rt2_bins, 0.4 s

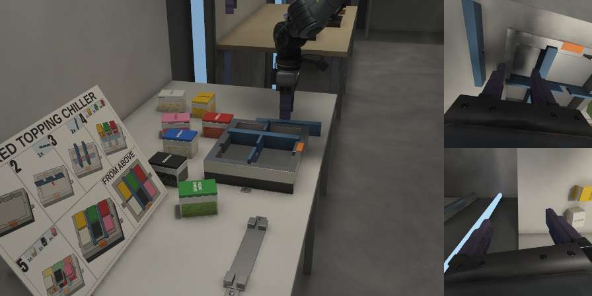R 255 -194 296, 0 0 -100, 0 100 0, 94. L 46 319 115, 0 0 -100, 14 99 0, 44. Base. Camera 58 1447 594, 13 -87 -47, -99 -14 -2

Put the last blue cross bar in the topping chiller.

0 128 128 128 128 128 128 0 101 65 119 128 128 138 134 128 128 128
